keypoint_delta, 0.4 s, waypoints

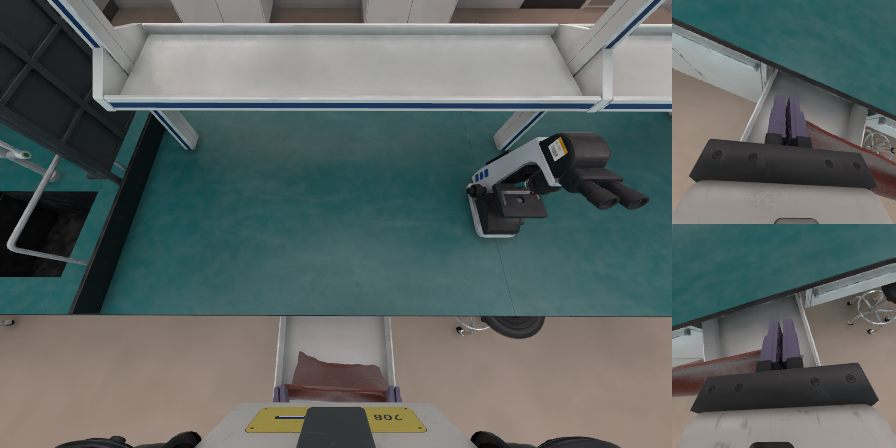R 141 668 -191, 12 56 82, 99 0 -14, 3. L -135 667 -190, -22 55 80, 97 0 26, 3. Base. Head 0 69. Camera 1691, 0 93 36, 100 0 0

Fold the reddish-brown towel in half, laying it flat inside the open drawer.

R502499559504503499496503500 L499498558504503501496502499
